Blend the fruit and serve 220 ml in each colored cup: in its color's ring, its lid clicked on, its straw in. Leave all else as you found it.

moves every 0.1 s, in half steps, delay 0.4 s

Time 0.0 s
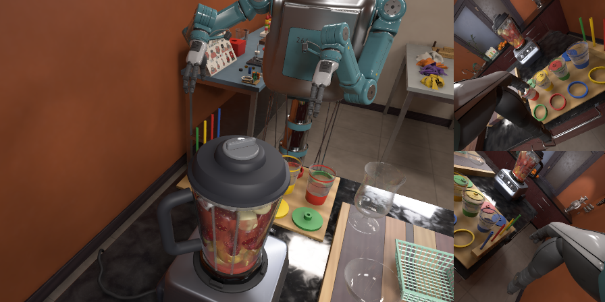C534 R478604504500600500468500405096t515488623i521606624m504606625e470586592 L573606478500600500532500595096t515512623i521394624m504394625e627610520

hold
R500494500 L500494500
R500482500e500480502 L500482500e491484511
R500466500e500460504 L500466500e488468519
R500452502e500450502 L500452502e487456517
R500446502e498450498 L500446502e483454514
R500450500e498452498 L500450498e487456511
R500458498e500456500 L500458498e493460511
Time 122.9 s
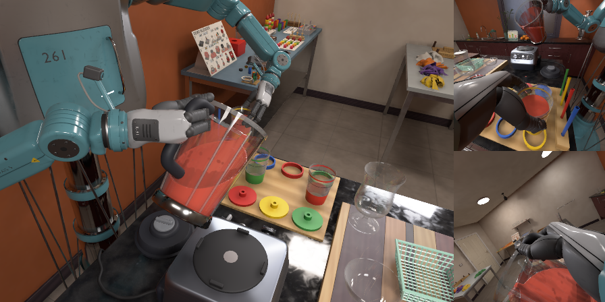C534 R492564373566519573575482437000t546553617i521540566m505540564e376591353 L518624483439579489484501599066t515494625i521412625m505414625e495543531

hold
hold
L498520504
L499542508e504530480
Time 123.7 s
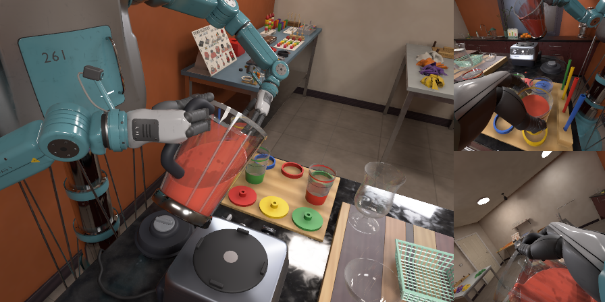C534 R492564373566518573575482437000t545553617i521540566m505540564e376591353 L518631483440579490483500599066t515494625i521412625m505414625e495549529

hold
hold
R498494500
hold
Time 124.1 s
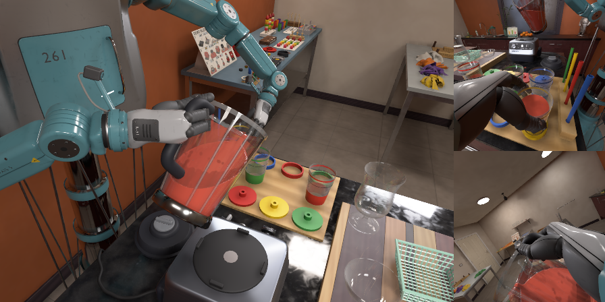C534 R492564373566519573575482437000t545553617i521540566m505540564e376591353 L518640484439579489483500599066t516494625i521412625m505414625e496556524

hold
L500500502
hold
hold
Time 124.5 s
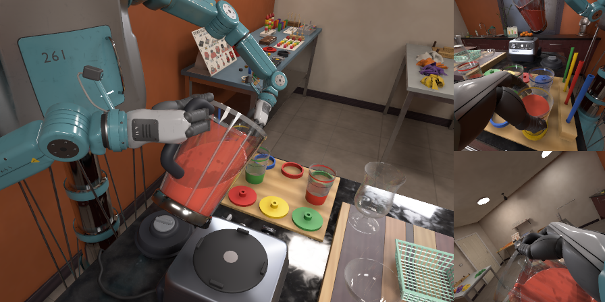C534 R492564373566518573575482437000t545553617i521540566m505540564e376591353 L518640483439579490483500599066t516494625i521412625m505414625e496556524

L498500502t500480499
Lt499486500i500508501m500504500
Lt499498501i500499501m499496501
Lt499507500i500493500m499491500
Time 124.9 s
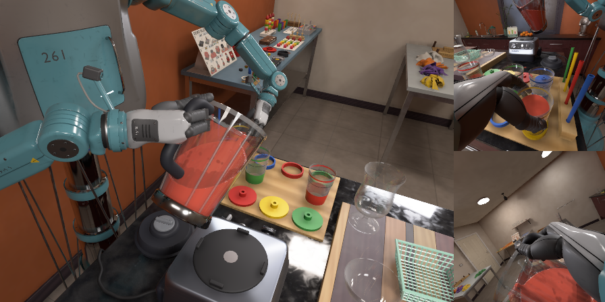C534 R492565373566518573575482437000t546553617i521540566m505540564e376591353 L518640484439579490483500599066t516494625i521412625m505414625e496556524

Lt499508500i500492500m500490500
Lt499509499i500492499
Lt500504499i500497499
Lm500500499
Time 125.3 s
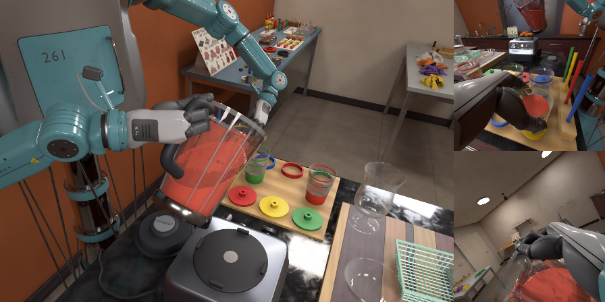C534 R492564373566518573575482437000t546553617i521540566m505540564e376591353 L518640484439579490483500599069t516495625i521411626m504412626e496556524

Li500501500
hold
hold
hold
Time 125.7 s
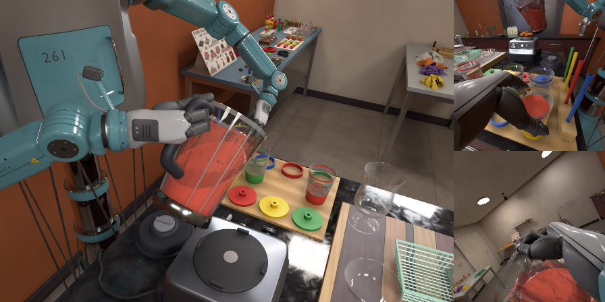C534 R492565373566518573575482437000t546553617i521540566m505540564e376591353 L518640484439579490483500599086t515503624i521403625m504403626e496556524

hold
hold
hold
hold
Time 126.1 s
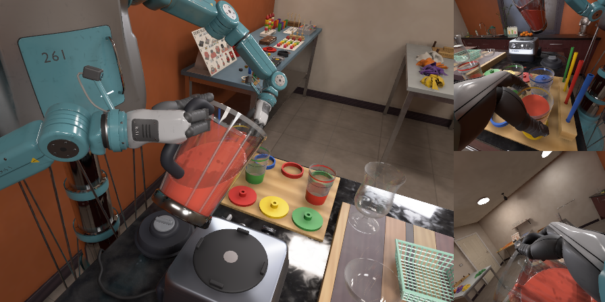C534 R492564373566518573575482437000t546553617i521540566m505540564e376591353 L518640484439579490483500599084t515503624i521404625m504404625e496556524

hold
hold
hold
hold
